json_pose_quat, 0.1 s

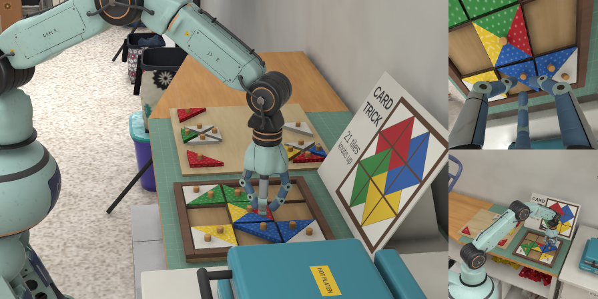R 539 -316 77, 0 0 -100, 70 -72 0, 23, tips 0 -20 146, 17 10 147, -17 10 147. Base. Camera 249 -1655 842, 14 90 -42, 99 -14 2
{"arm": {"position": [0.539, -0.316, 0.077], "rotation": [0.000, 0.927, 0.375, -0.001], "gripper": 0.023, "thumb": [0.000, -0.020, 0.146], "index": [0.017, 0.010, 0.147], "middle": [-0.017, 0.010, 0.147]}, "base": [0.000, 0.000, 0.000]}

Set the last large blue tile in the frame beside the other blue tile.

{"arm": {"rotation": [0.005, 0.927, 0.375, -0.001], "index": [0.017, 0.010, 0.146]}}
